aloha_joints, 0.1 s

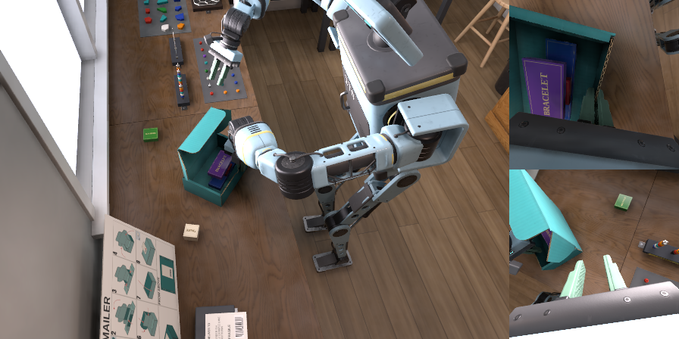R joints 129 61 -119 115 86 -46 23, 513 -245 238, 41 33 -85, 56 -82 -5, 32. L joints 101 11 -110 85 84 -69 -50, 465 17 57, 1 1 -100, -80 61 0, 3. Torso joints 470. Base. Camera 599 837 1252, -12 -55 -82, -98 18 3
[1.771, 0.185, -1.921, 1.488, 1.469, -1.196, -0.878, 0.02, 2.256, 1.061, -2.068, 2.015, 1.498, -0.807, 0.393, 0.29, 0.470, 0.000, 0.000, 0.000]

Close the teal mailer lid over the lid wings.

[1.768, 0.165, -1.918, 1.499, 1.461, -1.200, -0.696, 0.00, 2.256, 1.061, -2.068, 2.016, 1.498, -0.807, 0.394, 0.29, 0.470, 0.000, 0.000, 0.000]
